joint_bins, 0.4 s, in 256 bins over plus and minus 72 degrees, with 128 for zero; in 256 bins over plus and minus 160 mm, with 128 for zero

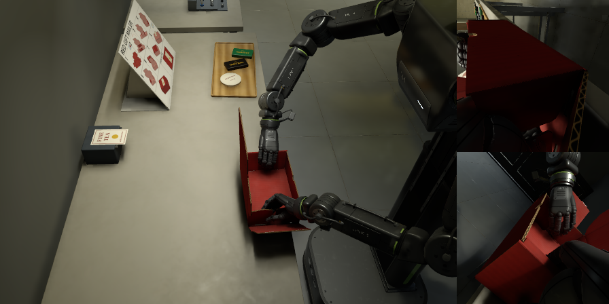R joints 54 43 -96 86 -69 28 106, 444 -108 31, 9 11 -99, 4 99 12, 17, tips 12 26 103, 16 56 105, 4 56 104, -10 57 102, -22 61 91. L joints 8 34 -45 97 19 -25 -54, 478 111 26, 74 13 -66, -10 99 9, 0, tips 13 -34 103, 17 -44 104, 6 -42 105, -11 -41 101, -22 -40 91. Torso joints 821. Base. Camera 643 766 991, -5 -69 -72, -100 6 1

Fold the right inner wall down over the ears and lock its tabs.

148 130 117 141 111 137 157 132 128 125 129 129 134 128 128 134 128 128 131 128 127 129 129 128 128 128 128 128 128 128 0 128 128 128 128 128 128 128 128 128 128 128 128 128 128 128 128 128 128 128
